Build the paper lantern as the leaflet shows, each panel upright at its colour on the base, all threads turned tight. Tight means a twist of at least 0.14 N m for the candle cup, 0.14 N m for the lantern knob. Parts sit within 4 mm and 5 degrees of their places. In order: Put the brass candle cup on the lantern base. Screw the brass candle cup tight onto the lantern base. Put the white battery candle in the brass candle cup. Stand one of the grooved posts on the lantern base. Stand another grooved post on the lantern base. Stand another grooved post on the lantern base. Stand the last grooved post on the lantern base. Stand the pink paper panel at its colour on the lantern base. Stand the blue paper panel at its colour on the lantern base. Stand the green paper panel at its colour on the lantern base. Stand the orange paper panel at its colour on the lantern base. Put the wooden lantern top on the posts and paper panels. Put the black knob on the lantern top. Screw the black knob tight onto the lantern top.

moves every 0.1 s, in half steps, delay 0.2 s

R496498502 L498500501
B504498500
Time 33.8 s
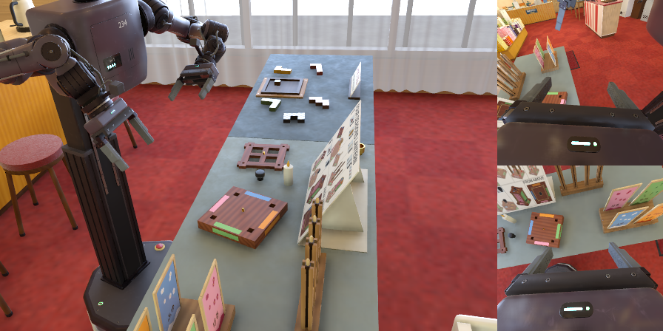C533 R422641485551584485468502405110e317588473 L439645574463537415414521547110e430629700

L499498503 B515493500
B528486500
B537481500
B541479499
R502504492 B540480499
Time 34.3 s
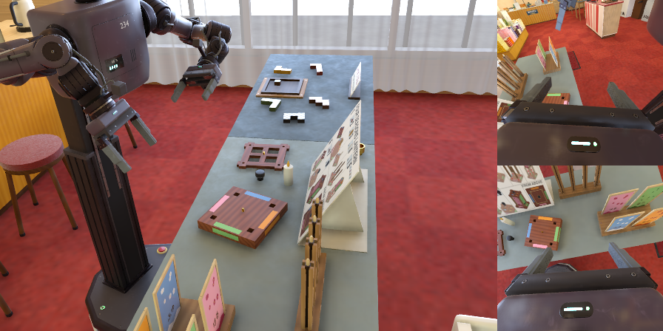C533 R426640479552584484468502405110e321588468 L443644569463537415414521547110e434629694

B532485500
B519491500
hold
hold
hold
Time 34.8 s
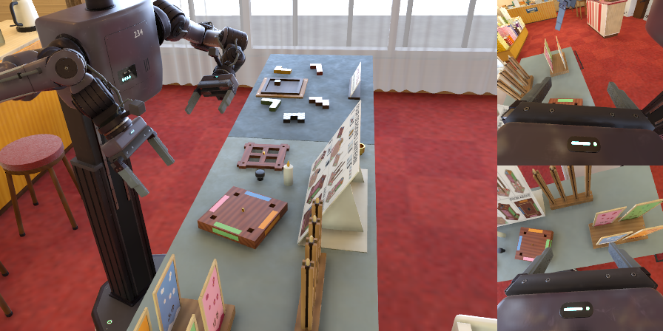C533 R438641460551585485468503405110e332588450 L455645550462537415414520547110e445629677

hold
R503506489
hold
hold
hold
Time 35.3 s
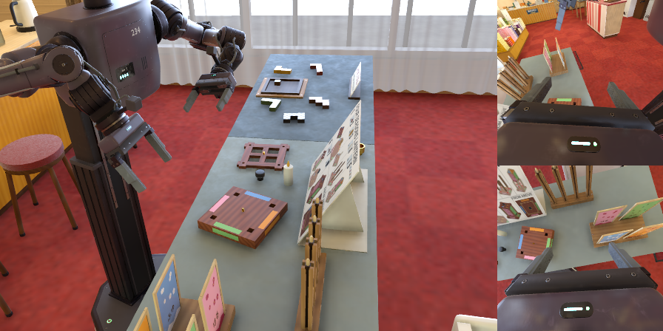C533 R437641462551585485468502405110e332588451 L454645552462537415414521547110e445629678

hold
hold
L510504506500500500460
L521510509501498502460
L536518517504492503460
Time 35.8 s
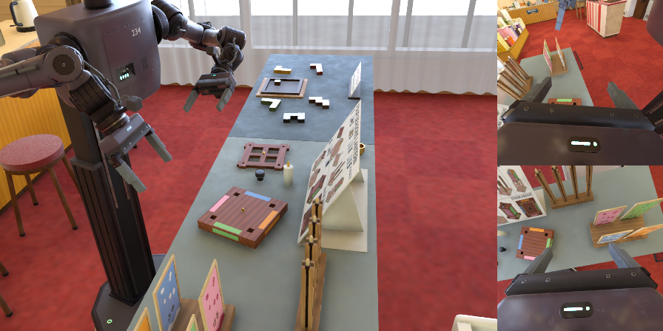C533 R437640462551584485468502405110e332588451 L454645552462537415414521547110e445629677

L550524525505484504460
L561528533508474507473
L567528539511468508500
L568526541512466509500
L568524541512468509500
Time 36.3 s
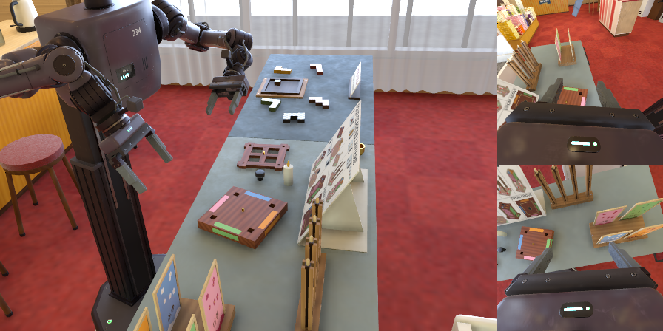C533 R437640462551584485468502405110e332588451 L467651558474540412407515534066e441629679

L570524544511468508500
L570524549511468508500
L572522552512468509500
L573522556512468509500
L577524558511468508500
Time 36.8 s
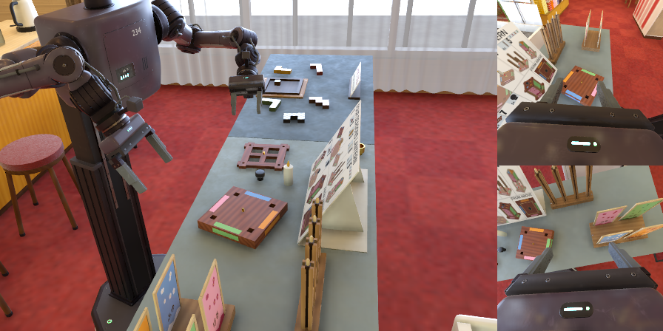C533 R437641462551584485468502405110e332588451 L487658570497548412400504505066e432631679

L578526560511466508500
L578526560511466508500
L581528561510468510500
L583530560512468509500
L584532559511468508500
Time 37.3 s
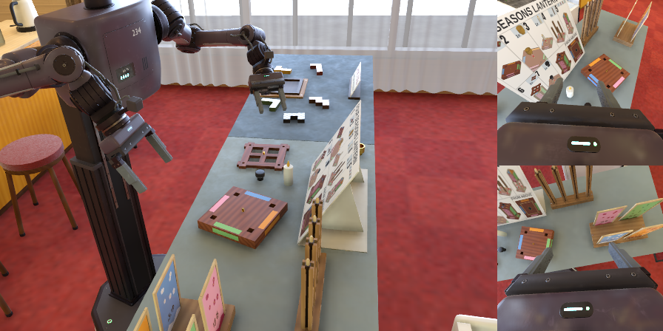C533 R437640462551584485468502405110e332588451 L508665586519557420403496474066e431631680

L583536557511468508500
L582538555512468509500
L584540550512468509500
L582544546511468508500
L582548542511466508500
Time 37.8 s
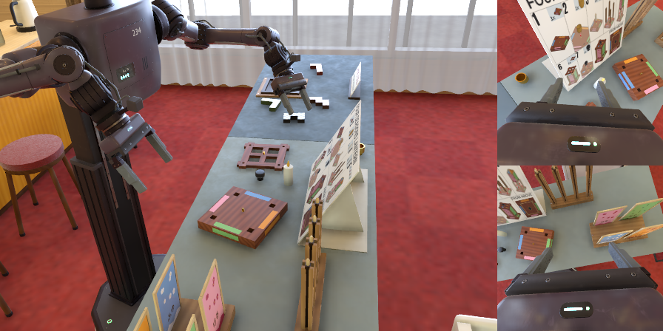C533 R437640462551584485468502405110e332588451 L532675602535568435416492446066e440628680

L579550537511466508500
L577552533511468508500
L574554528512468509500e559514461
L571554523512468509500e554536448
L567556514511468508500
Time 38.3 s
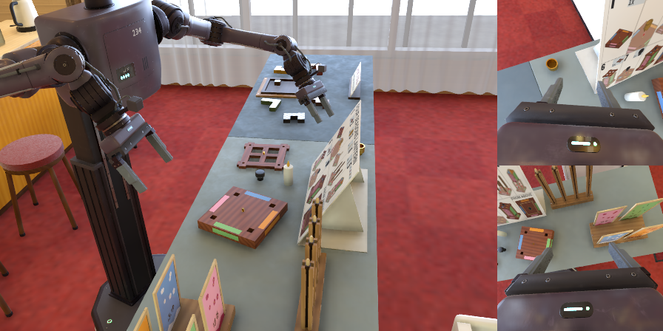C533 R437640462551584485468502405110e332588451 L555689613546577455437492423066e454624676

L563558507514466508500
L558558503514466508500
L549554498511470508500
L540548494508476507500
L525532491505486504500
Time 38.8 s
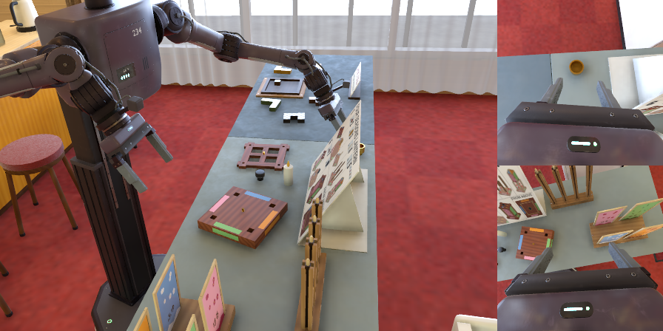C533 R437640462551584485468502405110e332588451 L573705617549585479465498406066e468634659

L510518493503494501500
L501506497
L499500498
hold
hold
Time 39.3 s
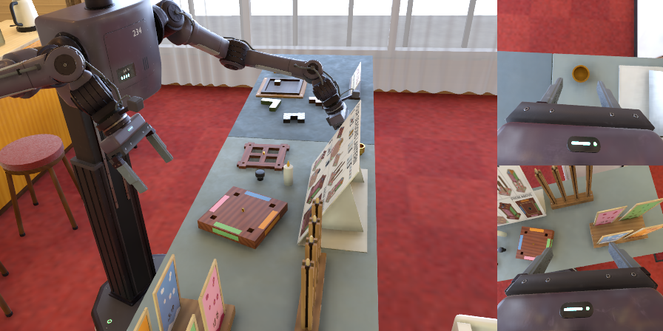C533 R437640462551584485468502405110e332588451 L579712616548587487474500403066e474638649

L497498499
hold
L496496500
hold
L496496500
hold
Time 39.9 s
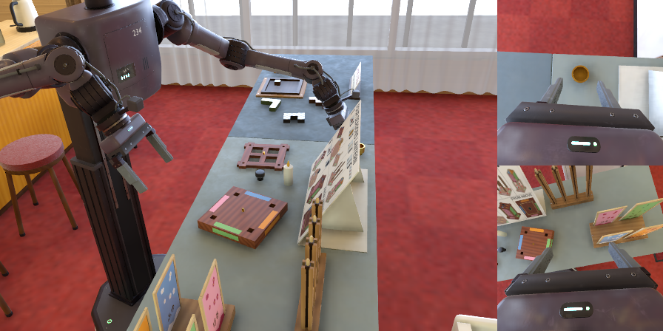C533 R437640462551585485468502405110e332588451 L579712615548587487474500403066e474638649

hold
hold
L504508500
L512518498
L520530496
L525536496
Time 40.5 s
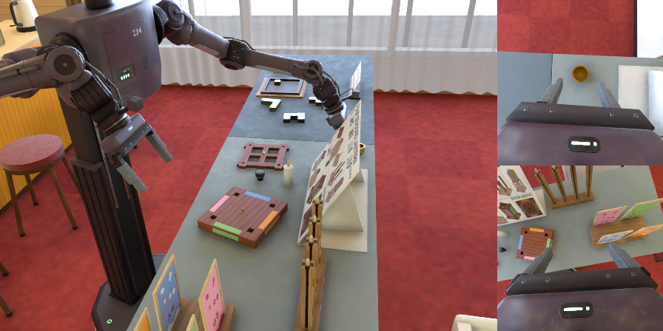C533 R437640462551584485468502405110e332588451 L579713615548587487474500403066e474638648

L521536493
L518528495
L510518497
L504510498
hold
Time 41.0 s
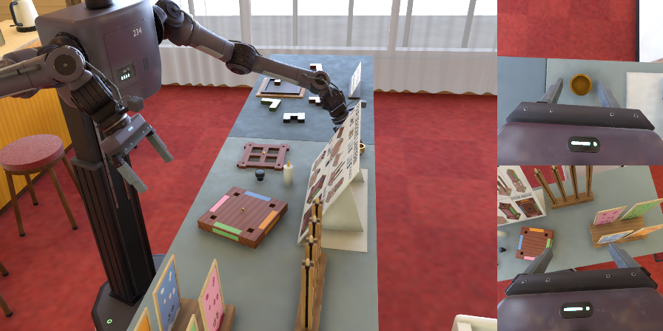C533 R437640462551585485468502405110e332588451 L585722614548587487474500403066e481638636

hold
L497498499
hold
hold
L496498502500500500460
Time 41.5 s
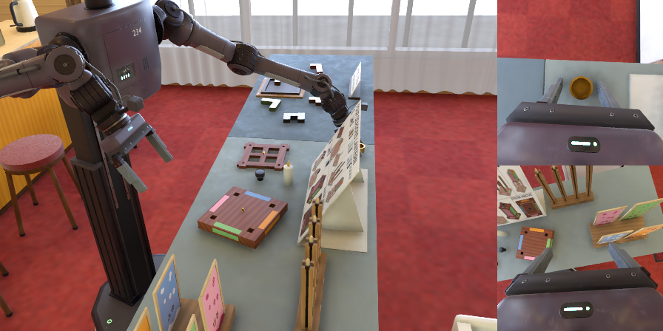C533 R437640462551584485468502405110e332588451 L586724614548587487474500403066e482637634

L496498502500500500460
L496496500500500500460
hold
hold
hold
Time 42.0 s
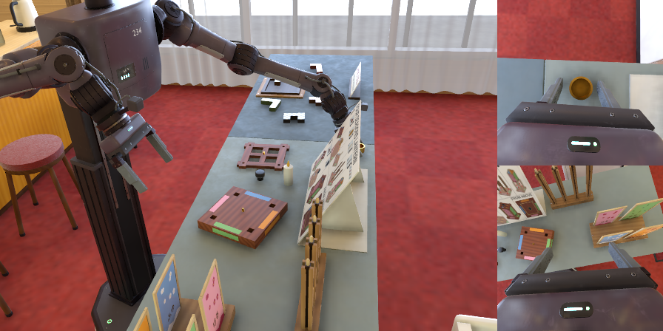C533 R437640462551584485468502405110e332588451 L586724614548587487474500403066e482637633

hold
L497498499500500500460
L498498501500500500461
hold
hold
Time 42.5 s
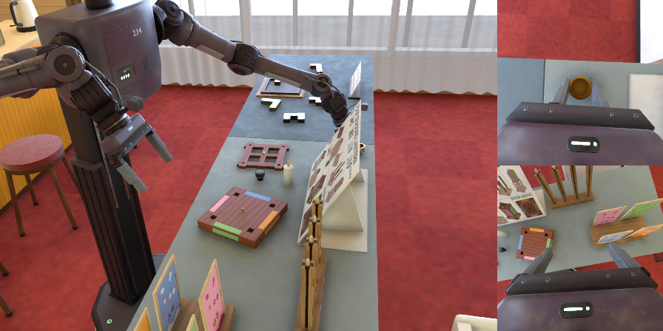C533 R437640462551584485468502405110e332588451 L586724614548587487474500403039e482637633

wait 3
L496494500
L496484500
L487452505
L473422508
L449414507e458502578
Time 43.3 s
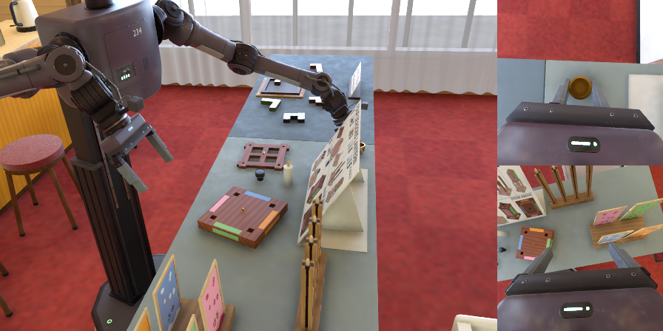C533 R438641462551585485468502405110e332588451 L586722613548587487474500403039e482637634

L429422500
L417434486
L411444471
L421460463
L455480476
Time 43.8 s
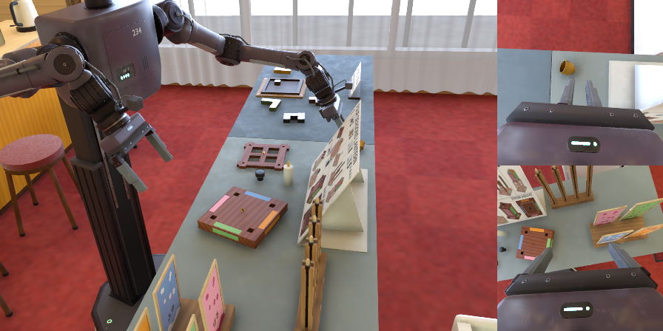C533 R437640462551584485468502405110e332588451 L570702613548586487474500403014e470636656

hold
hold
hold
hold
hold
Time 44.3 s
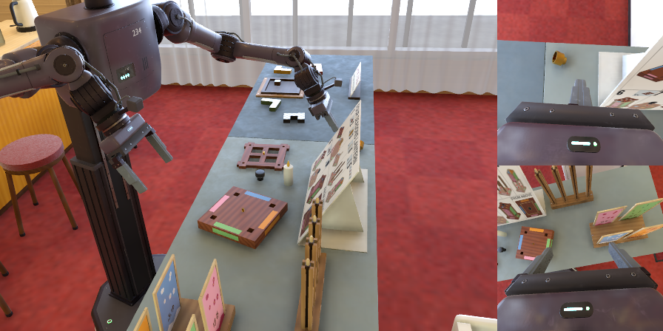C533 R437641462551585485468502405110e332588451 L562698609548587487474500403000e466635661

B502504500
B508514500
B514526500
B516531501
B512525501
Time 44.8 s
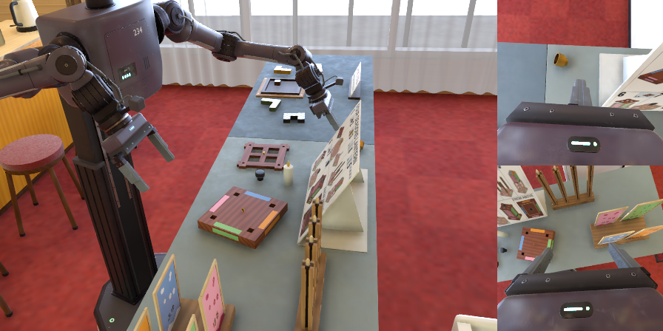C533 R439641463552584485468503405110e334588452 L564697610549586487474501403000e468635662

hold
hold
hold
hold
hold
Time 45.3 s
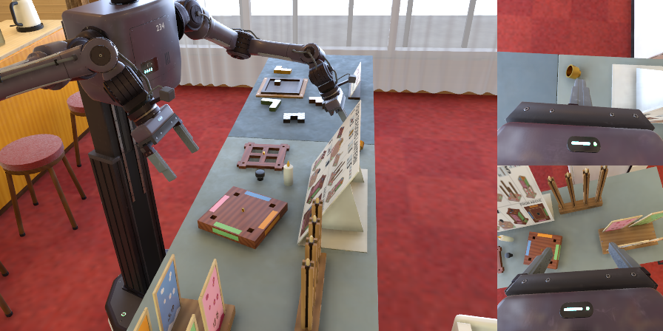C533 R450640471551585485468502405110e344589458 L574698617548587487474500403000e477635669

hold
hold
hold
hold
hold
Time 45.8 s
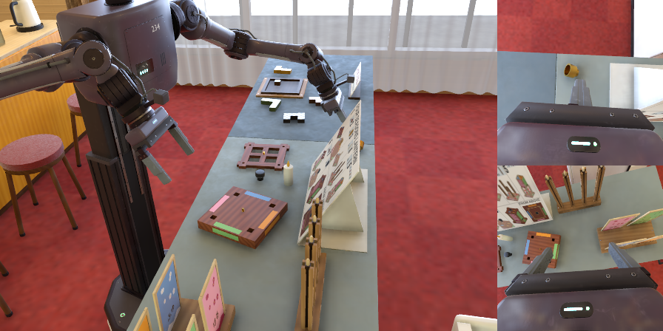C533 R449641469551585485468502405110e343588458 L574699616548587487474500403000e477635668

L500498500500498500540
L507502505499494503540
L510504510499486507540
L511506512499478510540
L510506510498472513540
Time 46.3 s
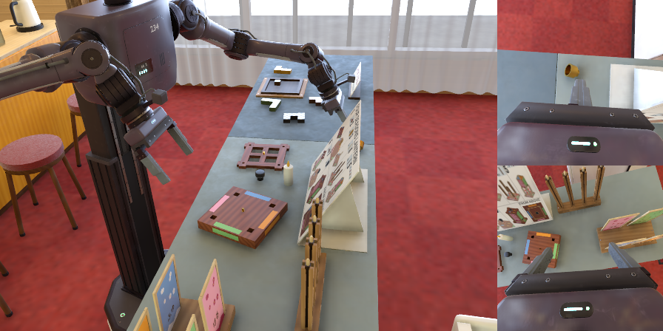C533 R449640469551584485468502405110e343588458 L574698617547587488477499403000e477636667

L508504511496468514540
L508502511494466515540
L507504510494468515528
L507506508493468513500
L507506508493468513500
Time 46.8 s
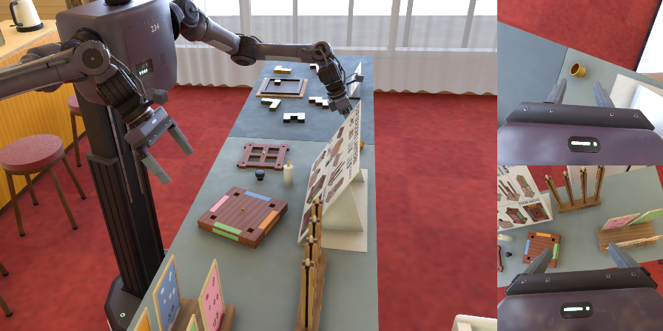C533 R449640469551584485468502405110e343588458 L578700620537593497506494400059e483638658

L507506508493468513500
L506506506492468511500
L505506504490468510500
L503504505490468510500
L503506505490468510500
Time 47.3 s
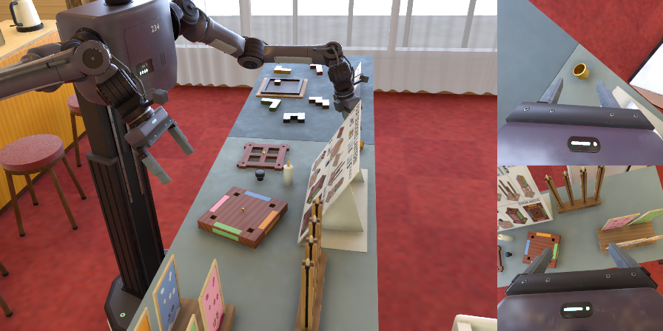C533 R449640469551584485468502405110e343588458 L580703621527596499536489407066e489637649

L505508504489468508500
L504508503489468508500
L501508502488470507500
L503508501485468506500
L503510501485468506500
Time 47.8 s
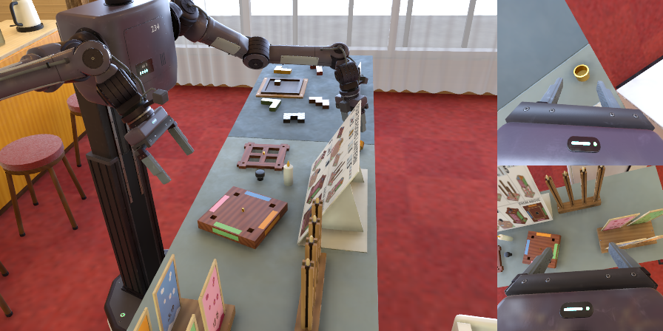C533 R449640469551584485468502405110e343588458 L582705622518598496564485424066e494635643

L504512500487470505500
L502514499490474503500
L502510499494484501500
L500506500496492500500
hold
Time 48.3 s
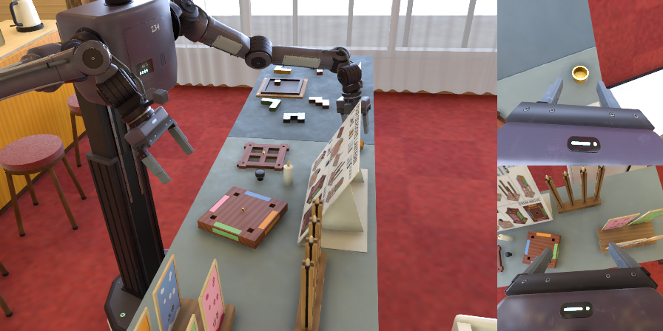C533 R449640469551584485468502405110e343588458 L583709622516598489582480446066e495634640

hold
hold
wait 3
L496510497504498498500
L497524495505494497500
L499528494
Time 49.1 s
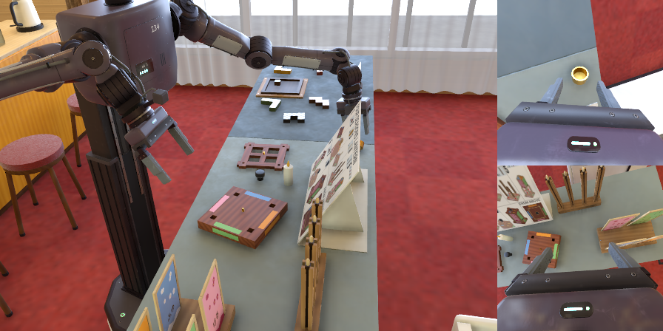C533 R449640469551584485468502405110e343588458 L584710622516598488583480448066e496634640

L502528495
L503528496
L503528496500500500500e508496477
L501524497
L499522498
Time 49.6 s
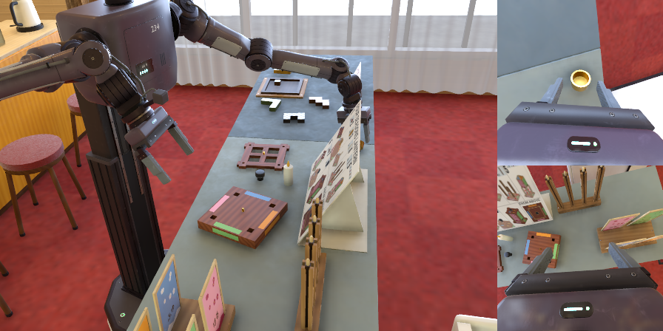C533 R449640469551584485468502405110e343588458 L584718621518598490584480450066e496635637

L502514499
L499508498
L497502499
hold
hold
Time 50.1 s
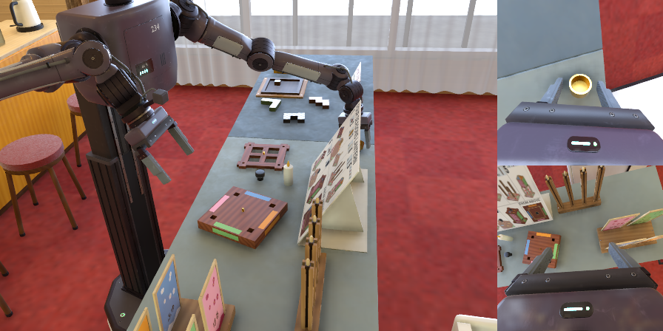C533 R449640469551584485468502405110e343588458 L585723620517598490584480450066e498633633

L496496502500500500460
L496496502500500500460
L496496500500500500460
hold
hold
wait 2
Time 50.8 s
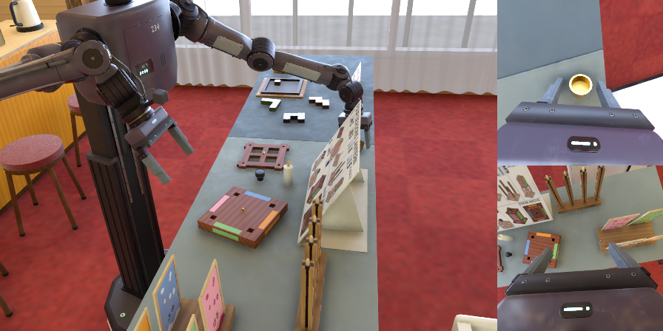C533 R449640469551584485468502405110e343588458 L585723620517598490584480450066e498633633

L496498500500500500460
L496498500500500500460
L496498500500500500490
L496498500500500500490
L496498500500500500490
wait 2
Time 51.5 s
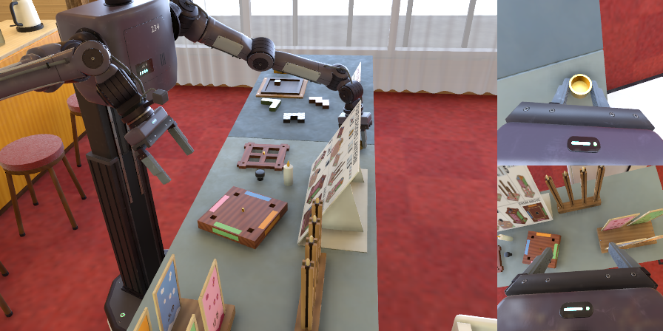C533 R449640469551584485468502405110e343588458 L585723620517598490584480450039e498633633

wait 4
L496488500
L496478500
L498460501
L493444499
L479430500504506498500
L461422499507514496500
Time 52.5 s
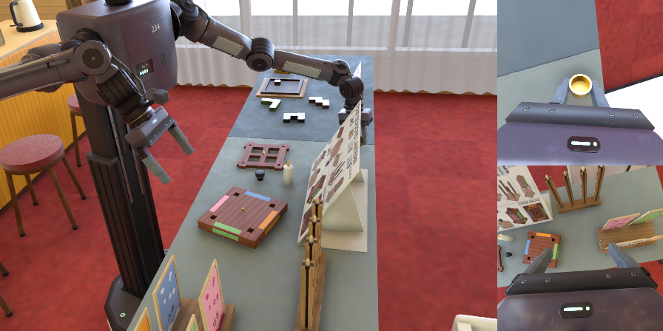C533 R449640469551585485468502405110e343588458 L585718620517598490584480450039e497634635

L443424495512522493500
L434436492515526494500
L447458490512520496500
L471470488509512495500e493502513
L483478486506510494500e508466541
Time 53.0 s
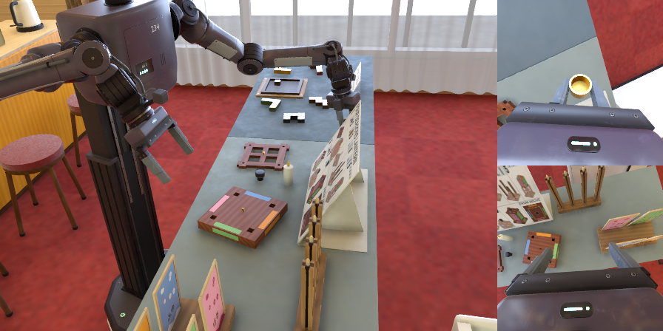C533 R449640469551584485468502405110e343588458 L573700619521598497574482435039e488641645

L477488492504510498500e513448557
L470492498503508501500e504464541
L470488496504508498500e499482523
L471484488505510497500e499486519
L456476474508518493500e500474530
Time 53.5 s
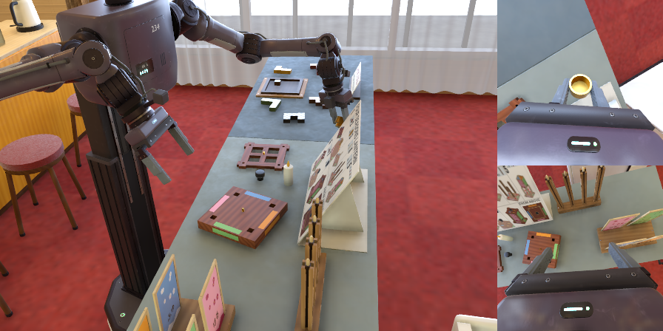C533 R449640469551585485468502405110e343588458 L567696616524597500567483428039e488635655

L434468458512526489500e500458538
L421468447514528488500e505454531
L421472438514528488500e516458512
L426478431511528487500e524464494
L431482423510528485500e532466478
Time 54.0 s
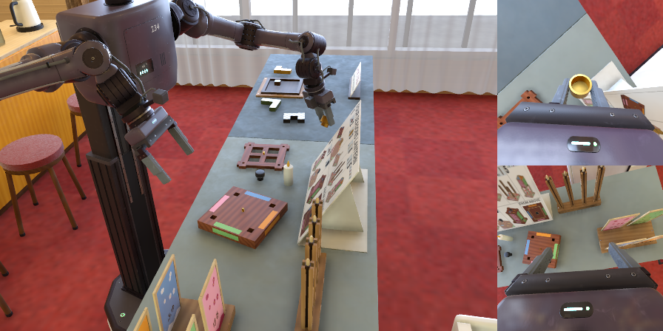C533 R449640469551584485468502405110e343588458 L551689606533594504550486414039e487626664

L436488419509528486500e541464462
L436492416509526486500e549462448
L436496416509526486500e552462429
L438498415508526485500e553458412
L439502417506526485500e547454397
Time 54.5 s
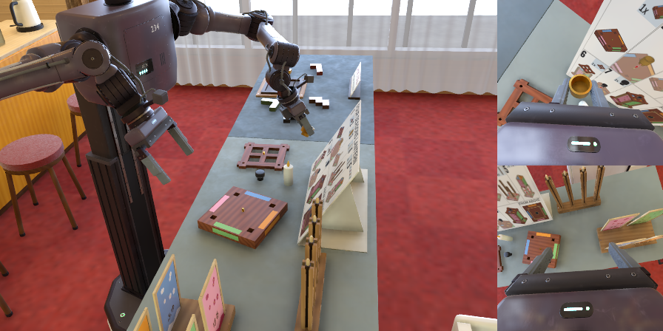C533 R449640469551585485468502405110e343588458 L533686584547588502524490404039e497616657

L439504417506524485500e543452381
L439508417505524484500e531458367
L437510418505526484500e514462358
L436512419503526485500e497466356
L435514422502524483500e480472349
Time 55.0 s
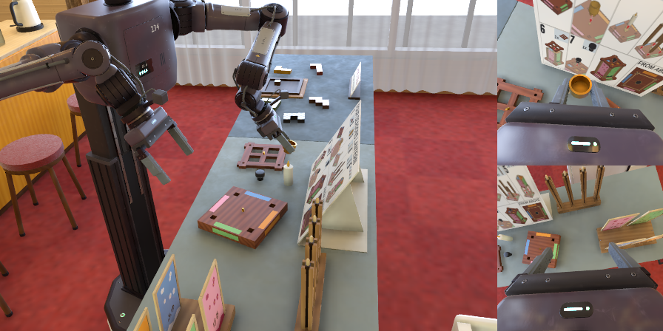C533 R449641469551585485468502405110e343588458 L517687561559581494499493400039e509604628

L431520423500526484500e464480354
L428522425500528484500e448488362
L426526431499528482500e432502371
L425532434497528481500e419512380
L426542442497530481500e415528398
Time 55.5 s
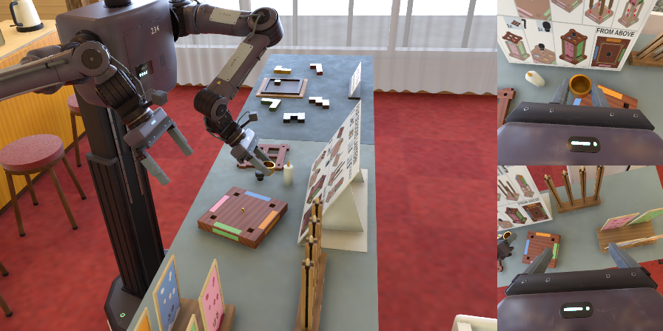C533 R449640469551584485468502405110e343588458 L499692539568570479474497404039e501598588

L430546451495528482500e421542422
L445550466495522487500e443558458
L463548482498514492500e473564492
L481538494498508496500e493548508
L491524500e500528509
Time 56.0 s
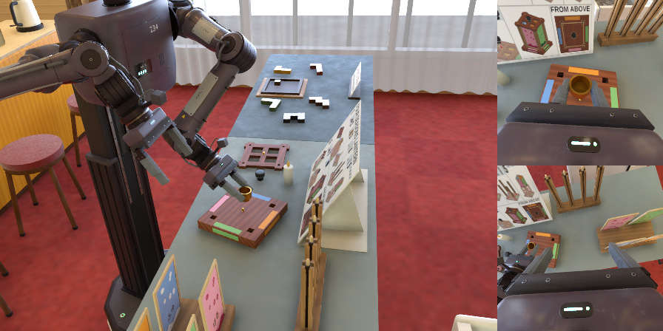C533 R448641469551584485468502405110e343588458 L482705525571559461452500412039e481607564

L496512502e501512506
hold
hold
hold
hold
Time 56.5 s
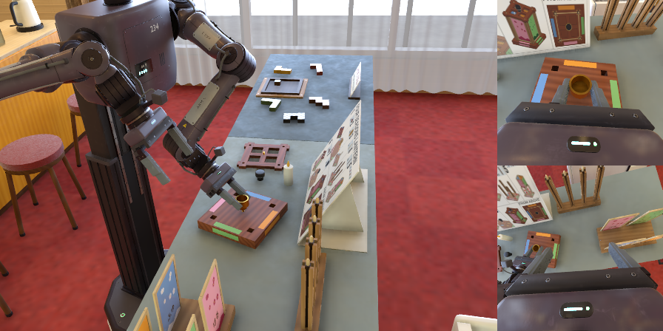C533 R448641469551584485468502405110e343588458 L481710524571558459450500414039e480615566

hold
L500498504
L501498506
L501498506
hold
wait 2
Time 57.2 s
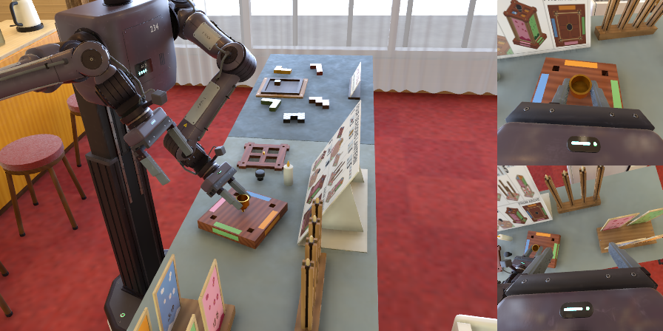C533 R448641469551584485468502405110e343588458 L481710525570558459450500414039e480615566

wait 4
L497502504
L496504505e505512509
L496510502e507518512
L499512503e507514510
L499508503e503508505
hold
hold
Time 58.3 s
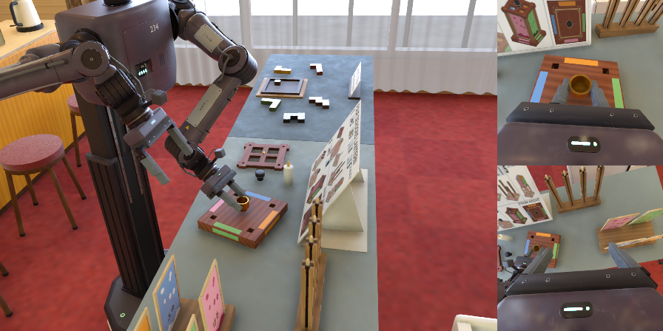C533 R448641469551584485468502405110e343588458 L481713525570558459450500414039e481618568

hold
L499500503
L499504503502500499518e504508507
hold
hold
hold
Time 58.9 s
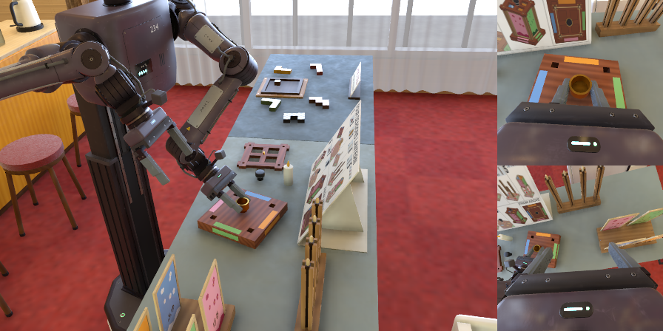C533 R448641469551584485468502405110e343588458 L481713525571558459450500414039e481619569

hold
L499500503500500500500
hold
hold
L497498504500498504500
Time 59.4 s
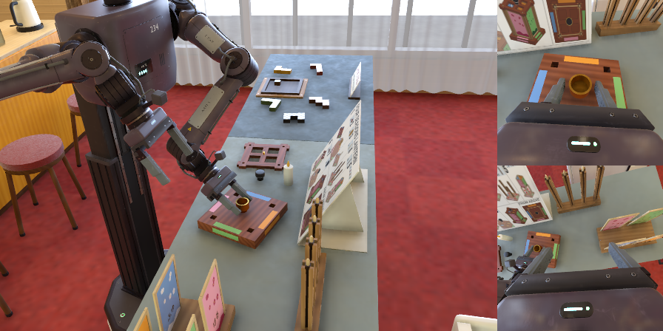C533 R448641469551584485468502405110e343588458 L481714525571558459450500414057e482620569

L498500505503494510500e518492513
L500502504505490518500e532490526
L498504505507486526500e541488534
L500502504508484532500e542486541
L497502504508484532500
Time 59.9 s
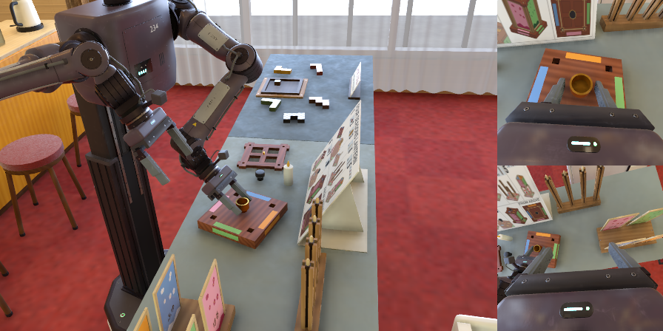C533 R448641469551584485468502405110e343588458 L481714525566566465455498411057e485619572

L497502504508484532500
L497502504509484534500
L497500504509482534500
L496500505508482532500
L496502505508484532500
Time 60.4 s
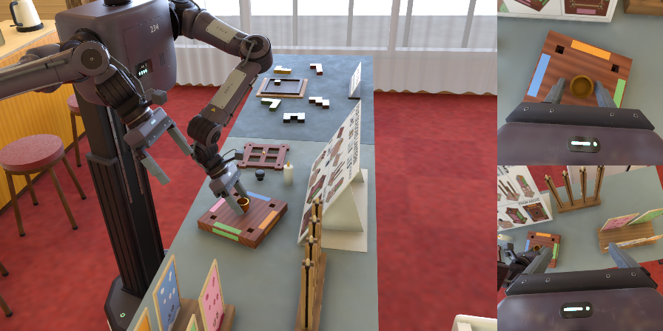C533 R448641469551584485468502405110e343588458 L481715525547586481471494405057e494615581

L496502505508484532500e513490516
L496500505508482532500
L495498503508482532500
L497498504508484532500
L496498505507486530500
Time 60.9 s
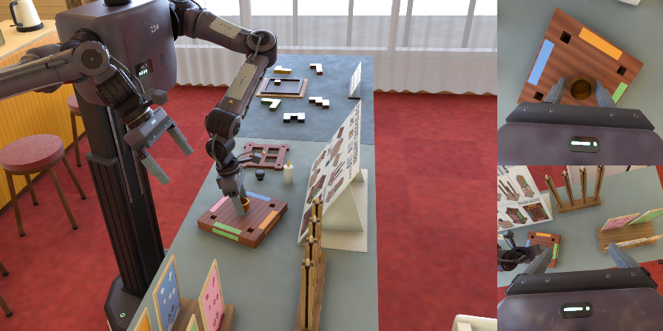C533 R448641469551584485468502405110e343588458 L479716526521598494489496401057e498614587

L496498505505488522500
L496498502503492514500
hold
hold
hold
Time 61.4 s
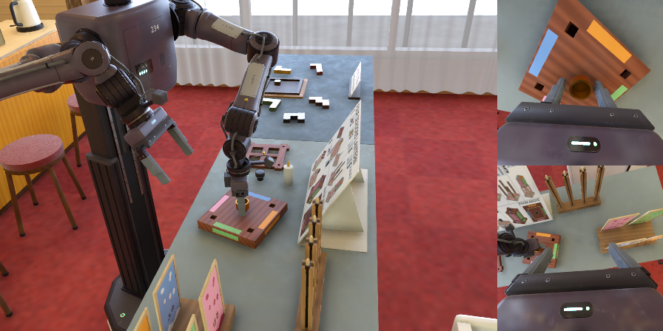C533 R449641469551584485468502405110e343588458 L479716526500600500500500400057e499615590

L499500503500500500478
hold
hold
L499498503
hold
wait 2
